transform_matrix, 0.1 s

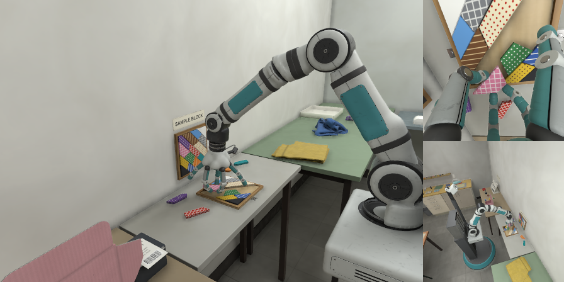R 603 23 47, 7 1 -100, -45 89 -2, 37, tips 0 -27 147, 105 -34 136, 15 21 147, -15 21 147, -104 -34 136. Base. Camera 48 778 542, 57 -76 -32, -81 -59 -4
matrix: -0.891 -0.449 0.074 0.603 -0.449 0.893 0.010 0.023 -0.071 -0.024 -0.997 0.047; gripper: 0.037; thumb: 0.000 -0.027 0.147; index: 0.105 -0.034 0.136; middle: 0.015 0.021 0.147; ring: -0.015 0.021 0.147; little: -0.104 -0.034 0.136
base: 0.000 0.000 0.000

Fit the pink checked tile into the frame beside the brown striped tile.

matrix: -0.864 -0.503 0.005 0.601 -0.503 0.864 0.004 0.018 -0.006 0.001 -1.000 0.041; gripper: 0.022; thumb: 0.000 -0.024 0.146; index: 0.104 -0.034 0.136; middle: 0.014 0.019 0.146; ring: -0.015 0.019 0.146
